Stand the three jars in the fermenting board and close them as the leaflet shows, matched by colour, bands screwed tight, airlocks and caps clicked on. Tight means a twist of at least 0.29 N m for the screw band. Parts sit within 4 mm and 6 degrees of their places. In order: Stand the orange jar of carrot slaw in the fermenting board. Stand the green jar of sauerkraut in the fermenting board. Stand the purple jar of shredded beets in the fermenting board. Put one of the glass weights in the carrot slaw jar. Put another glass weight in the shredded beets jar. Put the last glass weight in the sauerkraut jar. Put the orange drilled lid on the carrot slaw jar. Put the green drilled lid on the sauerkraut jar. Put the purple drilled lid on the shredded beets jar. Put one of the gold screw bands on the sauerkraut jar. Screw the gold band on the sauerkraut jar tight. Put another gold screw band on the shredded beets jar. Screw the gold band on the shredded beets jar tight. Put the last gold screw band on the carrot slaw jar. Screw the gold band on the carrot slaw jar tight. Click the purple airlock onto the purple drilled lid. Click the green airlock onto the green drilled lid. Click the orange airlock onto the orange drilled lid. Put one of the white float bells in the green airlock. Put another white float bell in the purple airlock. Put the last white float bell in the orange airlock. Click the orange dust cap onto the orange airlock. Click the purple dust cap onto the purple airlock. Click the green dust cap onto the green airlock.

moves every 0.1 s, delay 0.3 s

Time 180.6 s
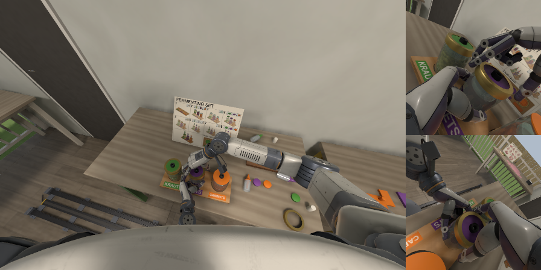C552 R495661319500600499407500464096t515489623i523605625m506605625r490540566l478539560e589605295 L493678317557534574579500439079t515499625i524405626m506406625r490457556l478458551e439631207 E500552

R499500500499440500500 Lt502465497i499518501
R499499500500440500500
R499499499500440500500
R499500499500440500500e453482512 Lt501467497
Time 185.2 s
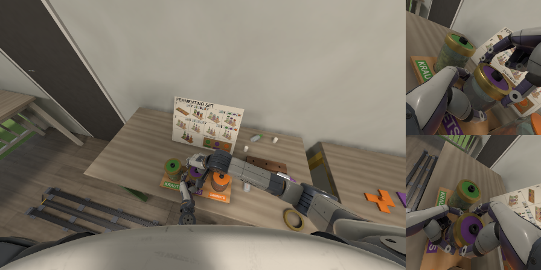C552 R494661319498600498443501582081t518499625i524595626m507596625r490543556l478542551e585626268 L493678317558534574579500439079t515499625i524406626m507406625r490457556l478458551e439631207 E500552

R501500501500549498500e448511487
R499499500500529499500t512524501
R498499500t518522501m499490499 Lt502473499m499515499
Rt521521501m498492499
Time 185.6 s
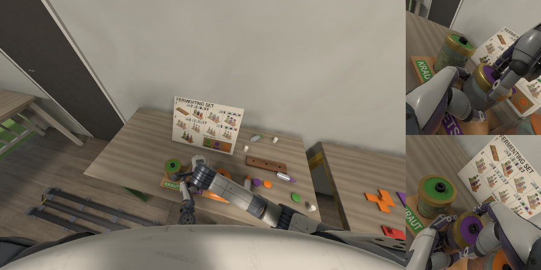C552 R495661319498600499514501599079t505501624i525595626m507594626r490543556l478542551e565634258 L493677317558534574579500438078t515499625i524405626m507406626r490457556l478458551e438631207 E500552

Rt521519502i496489501
Rt514515502i497491501m499495500 Lt502479500i500512501m499512499
R497499501500499500500t504506501i499497500m501499500 L501501499t500492501i500505501m500505500
R496499501500496500500t497499499i502501500m501503500 Lt499501500i500499500m500499500
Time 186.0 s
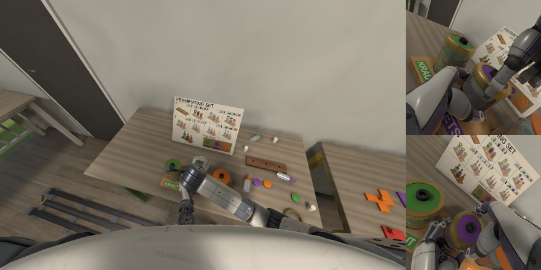C552 R495661319499600499522501598078t508500624i525595626m506591625r490543556l478542551e562634258 L492677317559534573578500438078t515498625i524405626m506405626r490457556l478458551e437631207 E500552

Rt497497499i502503500m501505500 Lt498503500i500498500m500497500
R497499501t498495500i501502501m501506500 Lt498505500i500496500m500496500
Rt504491500i500509499m501513500r500499502l500499501 L500500499t499511499i500495500m500490500r500501502l500501503
Rt508491499i499507499m500511500r500498506l501498505 L499499499500499500500i500495499m500493499r500502506
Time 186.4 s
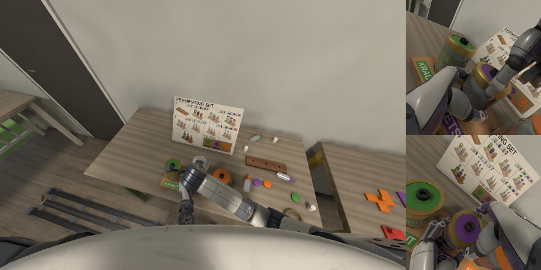C552 R495661319499600499519501598080t507499623i524596625m506593625r490543556l478542551e563634258 L492677317558534574579500438082t516500625i524403626m506404626r490457556l478458551e438631207 E500552

Rt507495500m500507500r500499505l500499504 Li500497499r500501504l501502506
Rt505499500i499500500m499501500r500499507l500499503 Lr501503504
Rl500500502 L501500501i500497499r501502504l500500503
R500499500m500499500r500499504 L500500499i500496498l500500502
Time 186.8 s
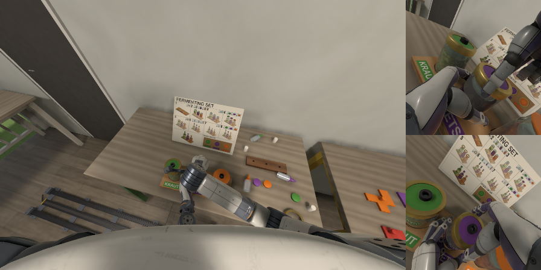C552 R495661319499600499518501598096t511489623i525605625m507606625r490541559l479540554e563634258 L493678317557534574579500439096t515510624i524398626m506395625r490459560l478459554e439631207 E500552

R500492500t501500500m500499500r500500502l500500502 L495500492i500495498r500500502l500500502
R500484500 L487500482r499499502
R500477500l500500502 L477499470i500496499
R500475499 L470496461i500497499
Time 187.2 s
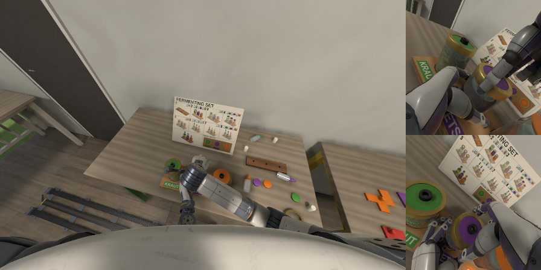C552 R495660319499600499518501598096t514490623i524604625m506605625r490540565l478540556e562634258 L492677316557534575579500439096t515511623i524398626m506395625r491461564l478460558e438631206 E500552

R499482499 L474481465r500500501
Rl501500501 L482464476e477478471
L491450489
L497446496
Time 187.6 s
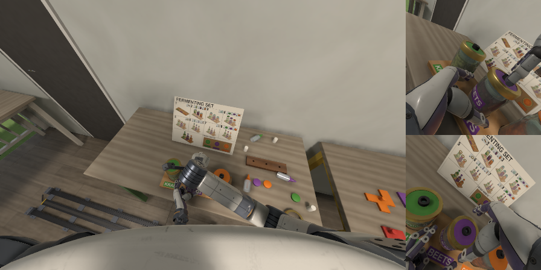C552 R495652319499600499518501598096t515489623i524604625m506605625r490540566l478540558e560634260 L483676304557535574579500439096t515511623i524396625m506395625r490460565l478460559e428625196 E500552

R501500501l500499501 L500453500
L501464500
L500479500
hold
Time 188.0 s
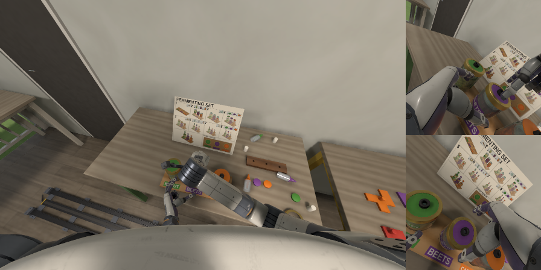C552 R495651319499600499518501598096t515489623i524604625m506605625r490540566l479539559e560633261 L479655300557535574579500439096t515511623i524395625m506395625r490460566l478460559e425617186 E500552

hold
hold
hold
hold
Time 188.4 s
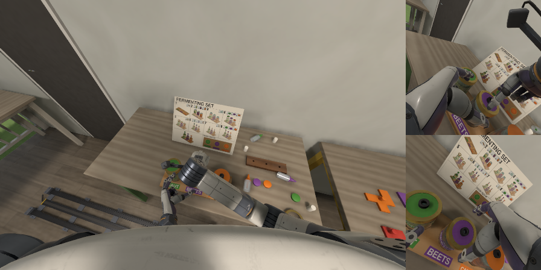C552 R495651319499600499518501598096t515489623i524604625m506605625r490540566l479539560e560633261 L480650300557534575579500439096t515511623i524395625m506395625r490460566l478460559e426616184 E500552

hold
L501500500
hold
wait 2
B499497500
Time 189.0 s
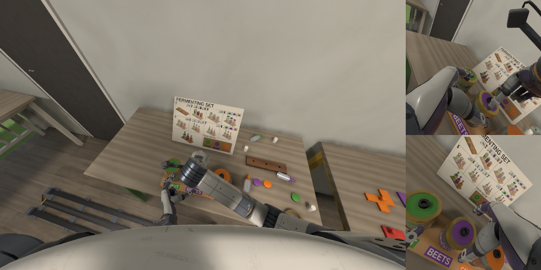C552 R495651319499600499518501598096t515489623i524604625m506605625r490540566l479539560e560633261 L480650300557534575579500439096t515511623i524395625m506395625r490460566l478460559e427616184 E500552

B496485500
B493471500
B490461500
B489461500
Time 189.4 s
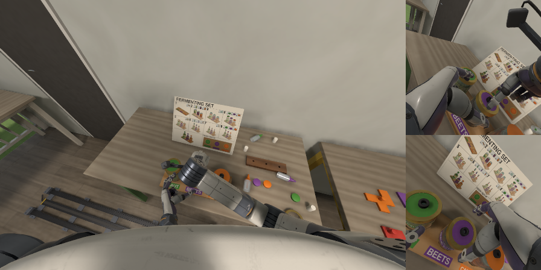C552 R496651319500600499518501598096t515489623i524604625m506605625r490540566l479539560e561633261 L481650300557534575579499439096t515511623i524395625m506395625r490460566l478460559e427616184 E500552

B492471500
hold
hold
hold
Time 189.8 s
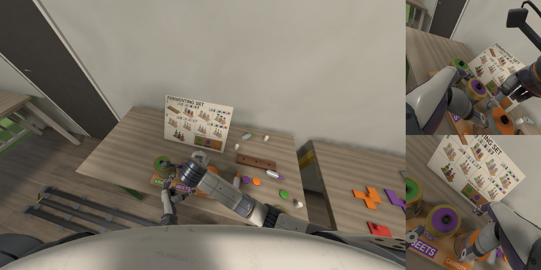C552 R493651319498600499518501598096t515489623i524604625m506605625r490540566l479539560e557634262 L479650300557534575579501439096t515511623i524395625m506395625r490460566l478460559e424616185 E500552

hold
hold
hold
hold
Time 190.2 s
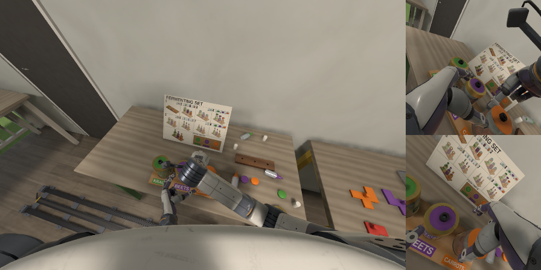C552 R495651319500600499518501598096t515489623i524604625m506605625r490540566l479539560e562633260 L481650299557534575579499439096t515511623i524395625m506395625r490460566l478460559e429616183 E500552

hold
hold
hold
hold
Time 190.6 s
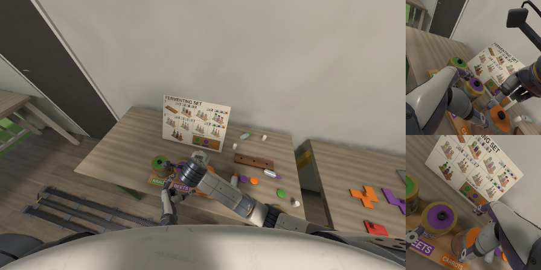C552 R494651319499600499518501598096t515489623i524604625m506605625r490540566l479539560e560633261 L480650300557534575579500439096t515511623i524395625m506395625r490460566l478460559e426616184 E500552

R505490498500498500500
R509481496500496500500
R520482492500490500500
R530492487500484500500
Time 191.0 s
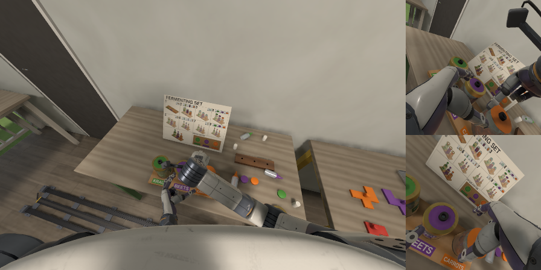C552 R495649319499600499517501599096t515489623i524604625m506605625r490540566l479539560e560633261 L480650300557534575579500439096t515511623i524395625m506395625r490460566l478460559e426616184 E500552

R539502483500481500500
R541508481500480500500e567488483
R541511482500479500500
R540513482500479500500
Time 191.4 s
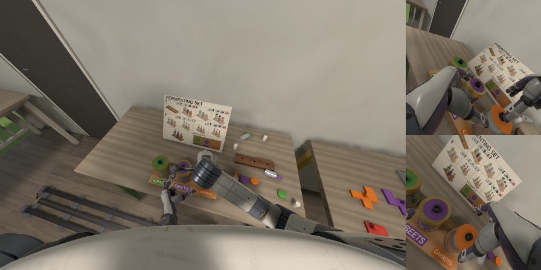C552 R506646314499600499499501600096t515489623i524604625m506605625r490540566l479539560e575632258 L480650300557534575579500439096t515511623i524395625m506395625r490460566l478460559e427616184 E500552

R539513483500480500500
R539514482500480500500
R540514482500479500500
R541514482500479500500
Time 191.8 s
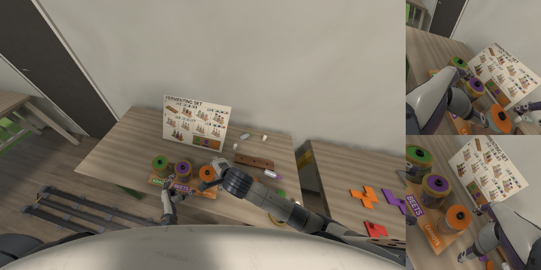C552 R523651306500600500468501595096t515489623i524604625m506605625r490540566l479539560e602623250 L480650300557534575579500439096t515511623i524395625m506395625r490460566l478460559e426616184 E500552

R540514482499480500500
R540514482499480501500
R539514483500480501500
R540515482500480501500
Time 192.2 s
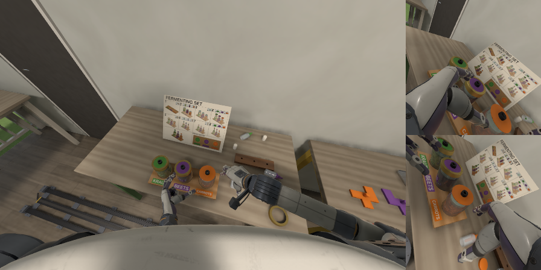C552 R539657298501600499442501582096t515489623i524604625m506605625r490540566l479539560e625603243 L480650300557534575579500439096t515511623i524395625m506395625r490460566l478460559e426616184 E500552

R540515482500479500500
R540514483500480500500
R537513484500481500500
R534512485499482501500
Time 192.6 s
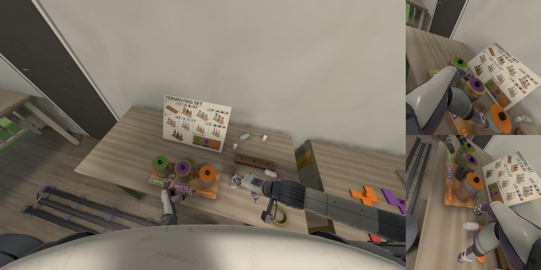C552 R555662291501600500422501562096t515489623i524604625m506605625r490540566l479539560e637580240 L480650300557534575579500439096t515511623i524395625m506395625r490460566l478460559e426616184 E500552

R532511486500484501500
R529510488500486500500
R527510488500486500500
R527510488500485500500
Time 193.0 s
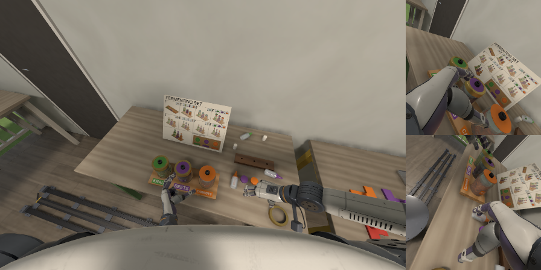C552 R568667285500600500410500543096t515489623i524604625m506605625r490540566l479539560e641566241 L480650300557534575579500439096t515511623i524395625m506395625r490460566l478460559e426616184 E500552

R530511486500484500500
R532512485500483500500
R535514484500482500500
R535515485500481501500
